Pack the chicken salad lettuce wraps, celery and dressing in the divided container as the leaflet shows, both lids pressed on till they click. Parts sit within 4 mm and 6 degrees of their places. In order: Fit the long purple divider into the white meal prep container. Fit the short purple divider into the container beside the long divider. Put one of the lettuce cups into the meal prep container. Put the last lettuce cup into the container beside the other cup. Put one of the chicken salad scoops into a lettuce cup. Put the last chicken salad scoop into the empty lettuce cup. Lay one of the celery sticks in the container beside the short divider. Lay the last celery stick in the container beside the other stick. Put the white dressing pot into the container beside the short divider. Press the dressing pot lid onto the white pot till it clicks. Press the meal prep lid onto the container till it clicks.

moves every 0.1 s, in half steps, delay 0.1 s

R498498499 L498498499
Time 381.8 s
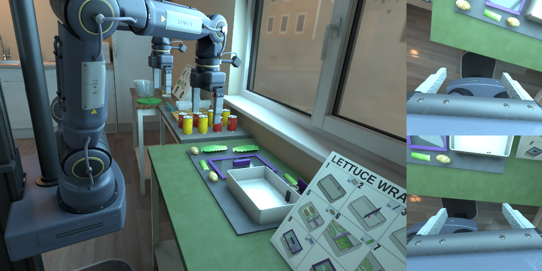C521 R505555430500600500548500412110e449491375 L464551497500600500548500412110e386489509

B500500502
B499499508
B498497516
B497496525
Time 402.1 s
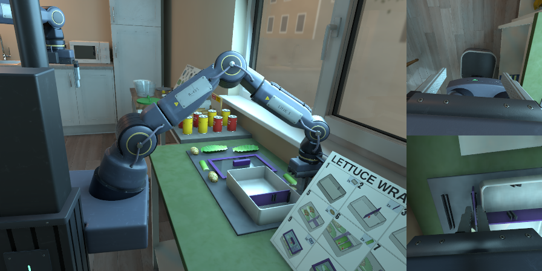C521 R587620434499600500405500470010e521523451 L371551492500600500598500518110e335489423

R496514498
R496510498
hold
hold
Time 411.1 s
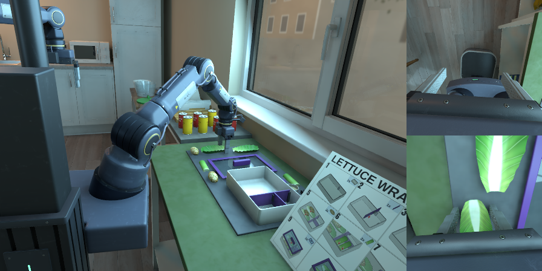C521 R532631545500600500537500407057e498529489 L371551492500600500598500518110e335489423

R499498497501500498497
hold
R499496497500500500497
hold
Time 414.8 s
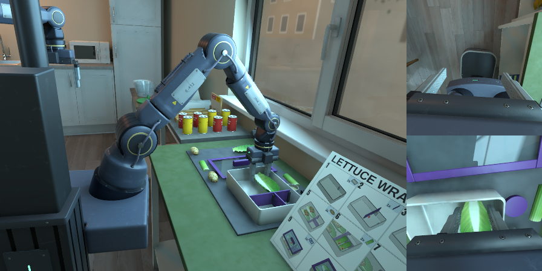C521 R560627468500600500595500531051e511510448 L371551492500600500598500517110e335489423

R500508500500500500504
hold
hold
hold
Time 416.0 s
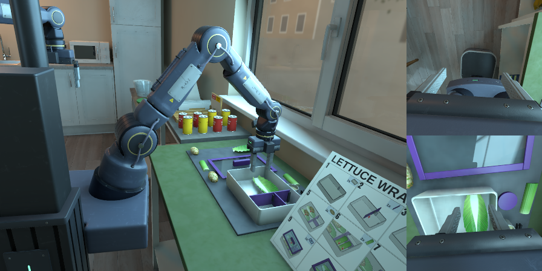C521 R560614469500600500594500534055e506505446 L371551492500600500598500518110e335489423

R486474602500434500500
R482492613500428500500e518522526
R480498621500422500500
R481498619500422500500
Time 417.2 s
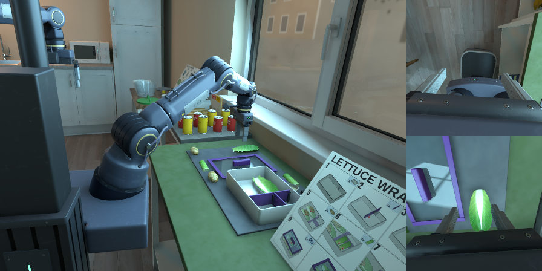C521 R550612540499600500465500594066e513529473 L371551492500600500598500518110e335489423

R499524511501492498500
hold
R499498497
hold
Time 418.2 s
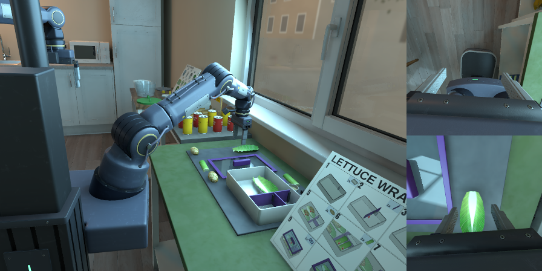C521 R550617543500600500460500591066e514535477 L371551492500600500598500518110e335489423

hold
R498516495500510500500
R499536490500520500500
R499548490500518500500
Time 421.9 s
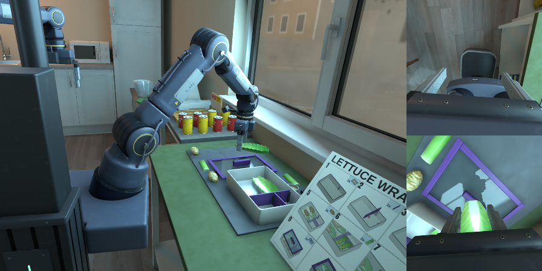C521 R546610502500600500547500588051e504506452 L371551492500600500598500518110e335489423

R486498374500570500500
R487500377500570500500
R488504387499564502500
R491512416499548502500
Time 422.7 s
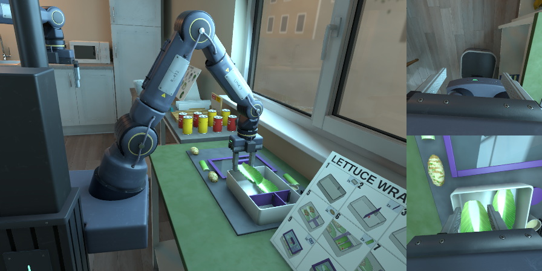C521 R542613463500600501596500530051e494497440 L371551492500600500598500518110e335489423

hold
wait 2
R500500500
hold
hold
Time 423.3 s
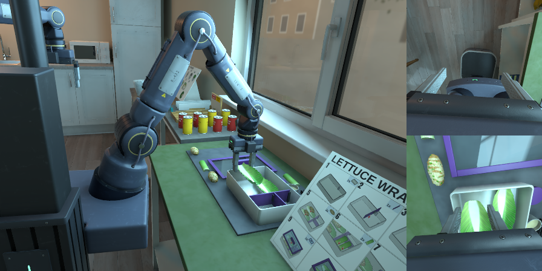C521 R542613463500600501595500530051e494497440 L371551492500600500598500517110e335489423

R498498499
hold
R498502499
R498518499500502500500
R498538499
R498554499
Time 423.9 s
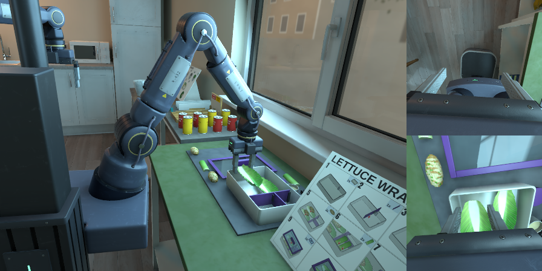C521 R542616463500600500596500529051e496498441 L371551492500600500598500518110e335489423

R499556497
R497546496
R496532498
R496516498
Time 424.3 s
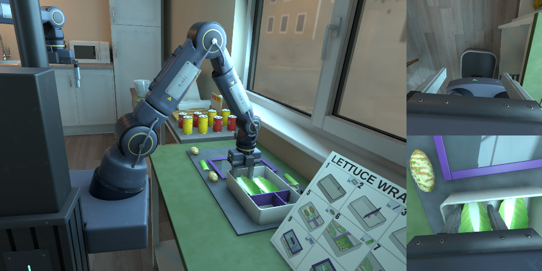C521 R542627463500600500596500529051e503503444 L371551492500600500598500517110e335489423

R498508499500500500504
hold
hold
hold
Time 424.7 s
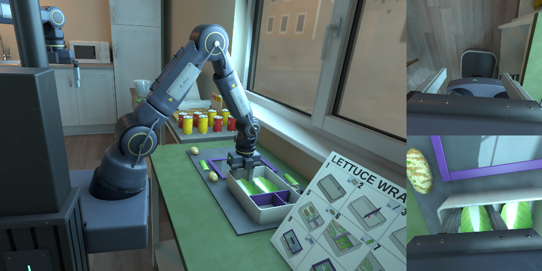C521 R542629463499600500596500529055e504504445 L371551492500600500598500518110e335489423

hold
hold
R497476496
R497452496
R498428499
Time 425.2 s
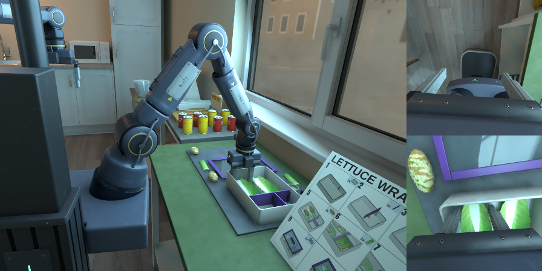C521 R542626463500600500596500529055e503503445 L372551492500600500598500517110e335489423

R494418503500502500500
R463428518500506500500
R426450535500512500494
R403476550500516500500
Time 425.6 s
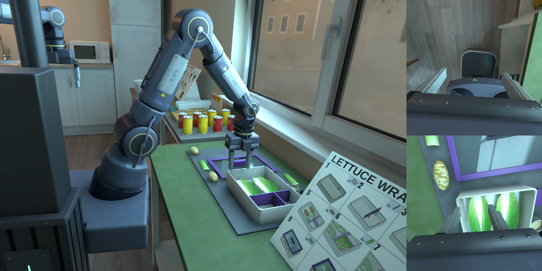C521 R537611466500600500597500526055e493496440 L371551492500600500598500518110e335489423

R400500550500516500500
R420522539500514500500
R448532524
R476524510500504500500
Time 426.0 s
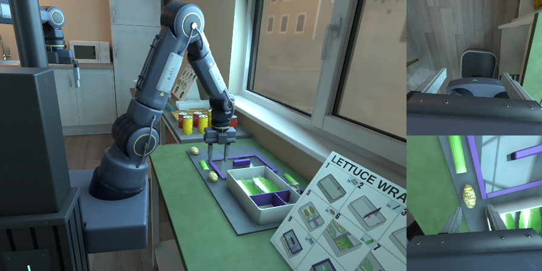C521 R519612475500600500599500516049e486493437 L371551492500600500598500518110e335489423

hold
hold
hold
hold
hold
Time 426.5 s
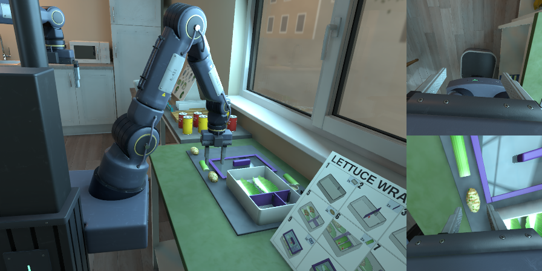C521 R517615476500600500599500515049e488493438 L371551492500600500598500517110e335489423

R501498498
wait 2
R499500497
hold
R499502497
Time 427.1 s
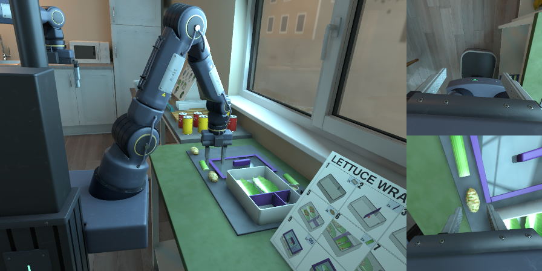C521 R517615476500600500599500515049e488493439 L371551492500600500598500518110e335489423

R497516496500496500500
R495534493500492500500
R495544493
R497544496500498500500e534522521
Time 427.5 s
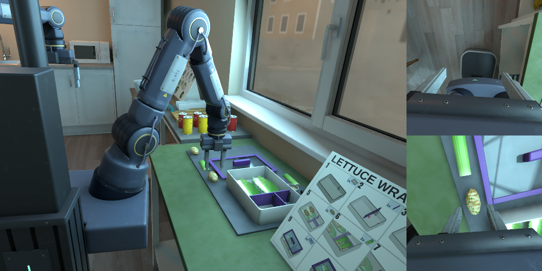C521 R517620475500600500598500518049e490495441 L371551492500600500598500518110e335489423

R499536497e530518516
R499524497
R498512499
R498506499
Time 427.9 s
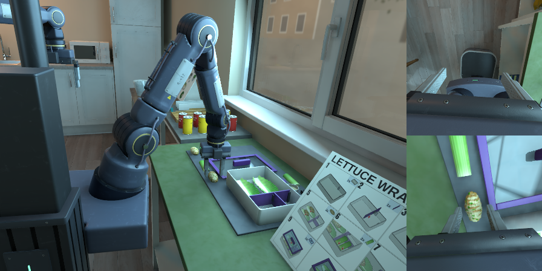C521 R517627475500600500598500519049e496499445 L371551492500600500598500517110e335489423

R499502497
hold
hold
R498498499500500500476
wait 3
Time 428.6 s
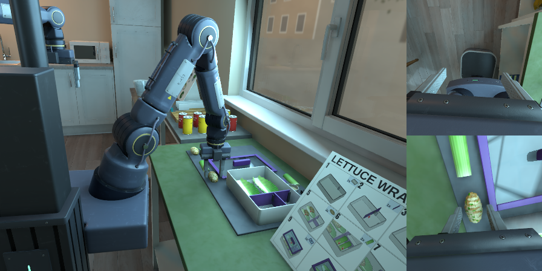C521 R517628475500600500598500519049e497499445 L371551492500600500598500518110e335489423

hold
hold
hold
hold
R499476497
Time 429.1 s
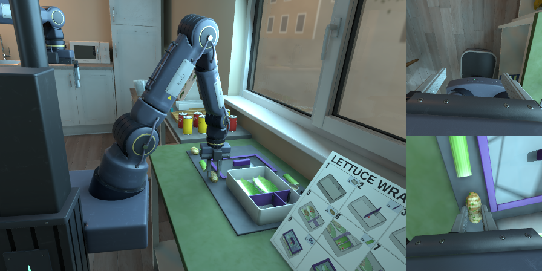C521 R517628475500600500598500519026e497499445 L371551492500600500598500518110e335489423

R499450497
R499426497
R501416498502504501500
R515428492502530501500
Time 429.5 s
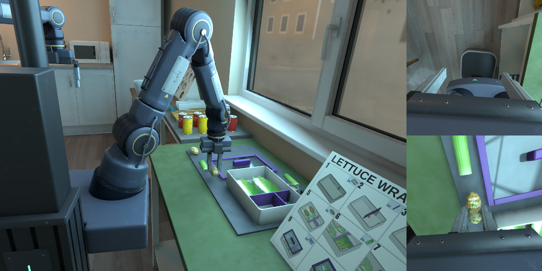C521 R517619475500600500598500518026e491495440 L371551492500600500598500518110e335489423

R530450487500558500500
R544472483499576502500
R546486482499584502500
R547496480500590500500
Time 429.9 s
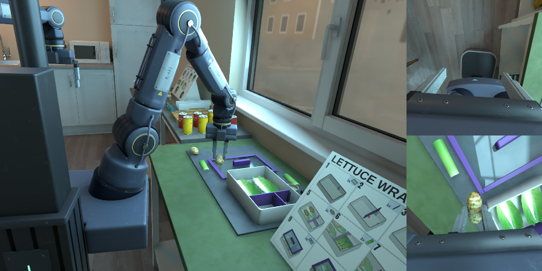C521 R523607473500600500598500483026e484492435 L371551492500600500598500518110e335489423

R547498480500590500500
R547498480500590500500
R550498479498592499500
R549498481500590500500
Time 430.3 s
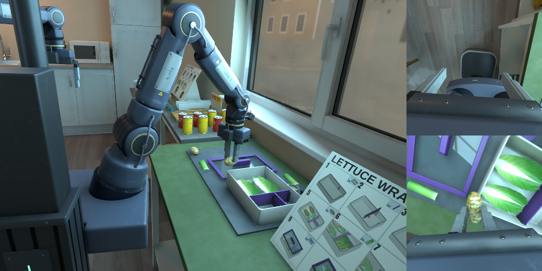C521 R533607469499600500567500425026e487493437 L371551492500600500598500518110e335489423

R547498480500588500500
R549498481501592498500
R549498481501592498500
R549498481500592500500
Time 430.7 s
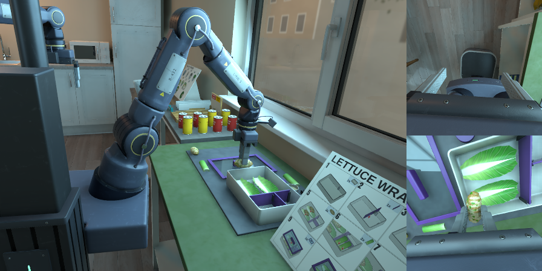C521 R543607465500600500506500400026e492495440 L371551492500600500598500517110e335489423

R547498480500588500500
R547500480501588498500
R544500481500588500500e525516509
R544502483500582500500
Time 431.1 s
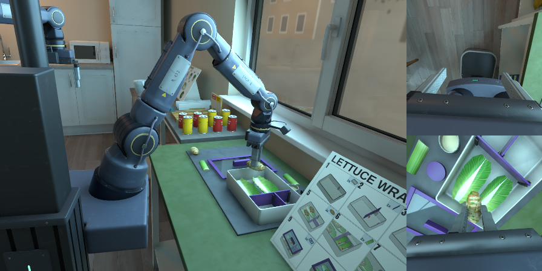C521 R554607461500600500443500418026e496498443 L371551492500600500598500517110e335489423

R541506483501574498500
R530514487501558498500
R522518489500544500500
R510512494500524500500
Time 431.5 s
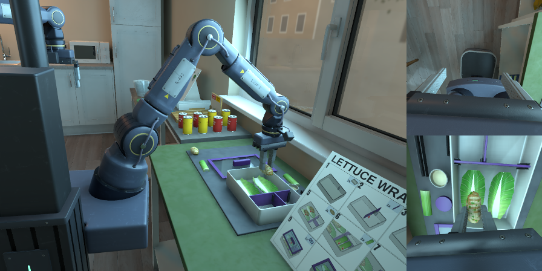C521 R563609458500600501409500459026e502502446 L371551492500600500598500517110e335489423

R502504496
hold
R498498499500500500500
hold
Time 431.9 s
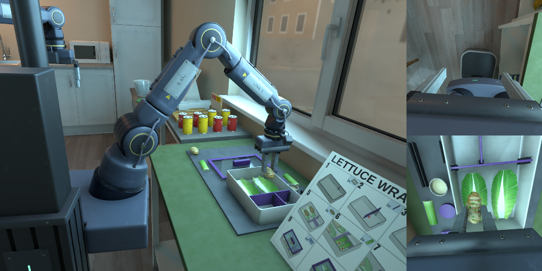C521 R564611457500600501405500470026e503504447 L371551492500600500598500517110e335489423

hold
hold
hold
R496496498
hold
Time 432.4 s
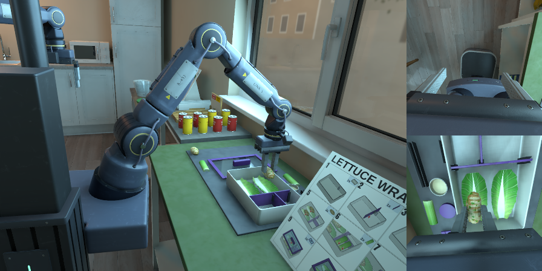C521 R564611458500600500405500470026e503504447 L371551492500600500598500517110e335489423

R496498498
hold
hold
hold
R498518499
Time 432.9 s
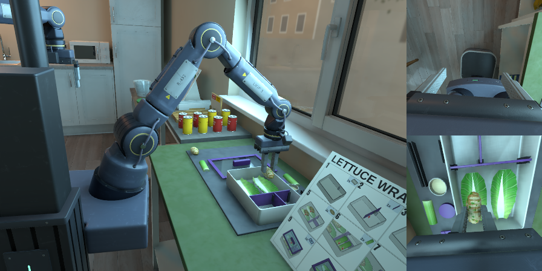C521 R564611458500600500405500470026e503504447 L371551492500600500598500518110e335489423

R498538499500498500500
R498550499500494500500
R498548499
R498538499501496498500
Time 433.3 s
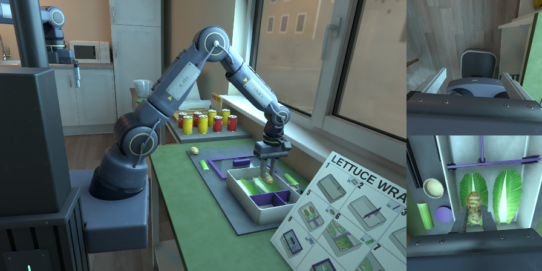C521 R564618458499600500405500468026e507507448 L371551492500600500598500517110e335489423

R497524496
R497514496
R498508499500498500512
hold
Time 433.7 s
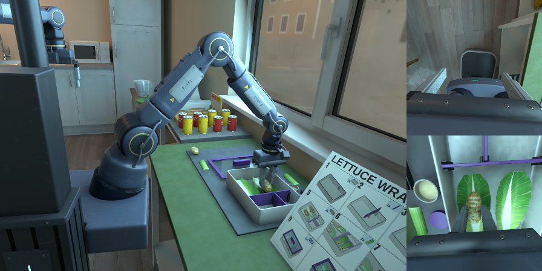C521 R564624458500600501406500466026e509509450 L371551492500600500598500517110e335489423

hold
hold
R499498497
hold
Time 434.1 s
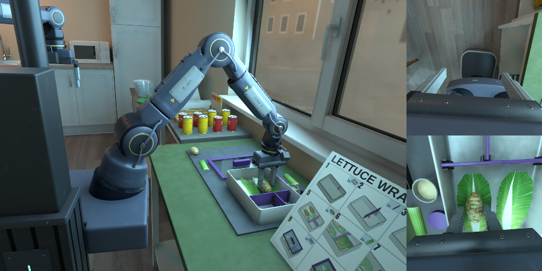C521 R564625458500600500406500465038e510510450 L371551492500600500598500518110e335489423

hold
hold
R498482499
R498466499
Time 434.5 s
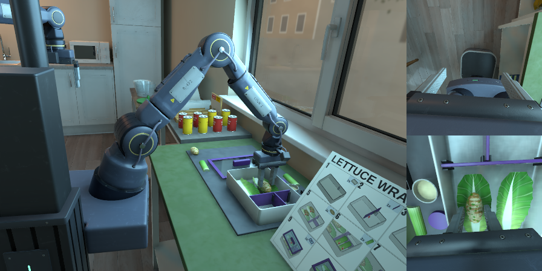C521 R564625458500600500406500465038e510510450 L371551492500600500598500518110e335489423

R499448497
R495438502500496500500
R476442523500474500500
R457454545500446500511
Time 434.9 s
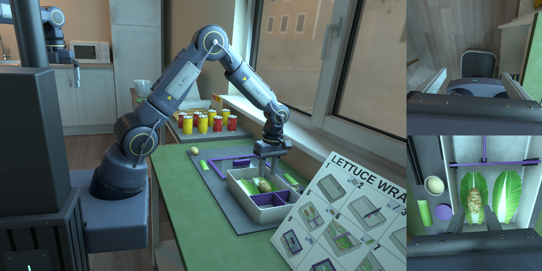C521 R563614458500600500407500463038e505505448 L371551492500600500598500518110e335489423

R443474563500428500500
R438488569500420500500
R437496570500416500500
R437498570500418500500
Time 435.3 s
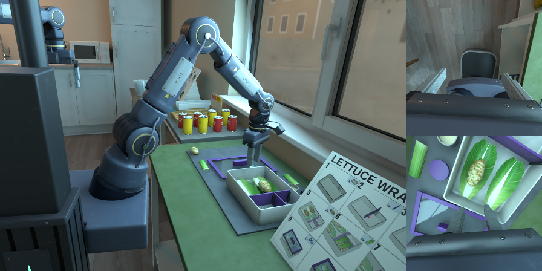C521 R551609472500600500439500420041e498500446 L371551492500600500598500518110e335489423

R434498571500416500500
R434498571500416500500
R437498570500418500500e500502504
R436498572500418500500
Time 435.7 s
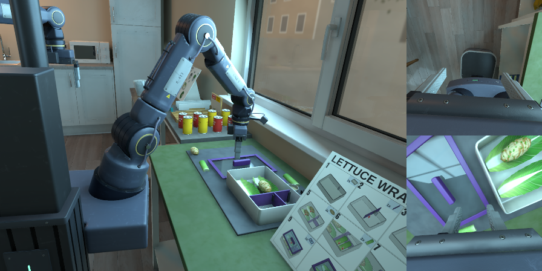C521 R538609488500600500498500400049e495498447 L371551492500600500598500517110e335489423

R438500569500418500500
R434498571500416500500
R438498569500418500500
R434498571500416500500
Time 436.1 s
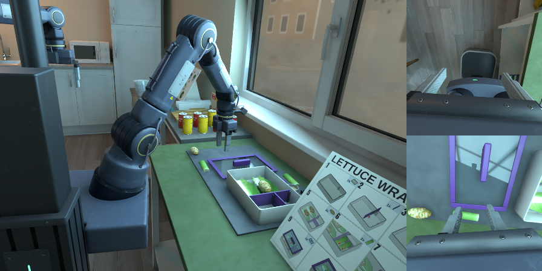C521 R525609503500600500556500417049e496500450 L371551492500600500598500517110e335489423

R434498571500416500500
R435498574502416501500
R437498570502418501500
R438500569500418500500
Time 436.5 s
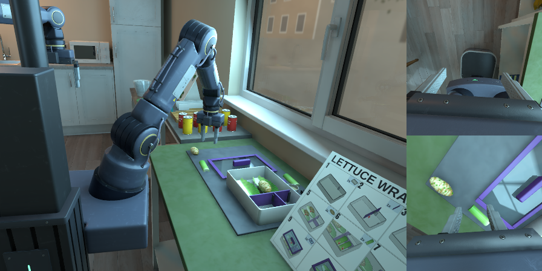C521 R511609519500600500594500466049e497503457 L371551492500600500598500518110e335489423

R439508567500422500500e511532547
R444520561500428500500e513536548
R463534539500452500500
R477540522502472501500
